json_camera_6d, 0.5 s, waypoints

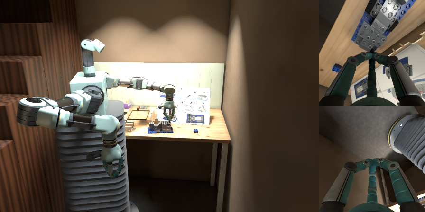R -198 299 1055, 2 94 34, -1 -34 94, 0, tips 0 -6 146, 7 5 146, -6 5 146. L 76 96 1847, 2 94 34, -92 -12 38, 0, tips 0 7 147, 6 -4 148, -6 -4 147. Base. Camera 810, -1 -94 -34
{"right": {"position": [-0.198, 0.299, 1.055], "rotation": [-1.000, 0.019, 0.001, -0.005, -0.339, 0.941], "gripper": 0.000, "thumb": [0.000, -0.006, 0.146], "index": [0.007, 0.005, 0.146], "middle": [-0.006, 0.005, 0.146]}, "left": {"position": [0.076, 0.096, 1.847], "rotation": [-0.398, 0.319, -0.860, -0.917, -0.123, 0.379], "gripper": 0.000, "thumb": [0.000, 0.007, 0.147], "index": [0.006, -0.004, 0.148], "middle": [-0.006, -0.004, 0.147]}, "base": [0.000, 0.000, 0.000]}

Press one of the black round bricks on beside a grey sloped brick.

{"right": {"position": [-0.198, 0.299, 1.055], "rotation": [-1.000, 0.018, 0.001, -0.005, -0.338, 0.941], "gripper": 0.000, "thumb": [0.000, -0.002, 0.145], "index": [0.002, 0.004, 0.144], "middle": [-0.002, 0.002, 0.144]}, "left": {"position": [0.076, 0.112, 1.852], "rotation": [-0.398, 0.328, -0.857, -0.917, -0.123, 0.379], "gripper": 0.002, "thumb": [0.000, -0.008, 0.138], "index": [-0.013, 0.008, 0.134], "middle": [0.012, 0.006, 0.134]}, "base": [0.000, 0.000, 0.000]}
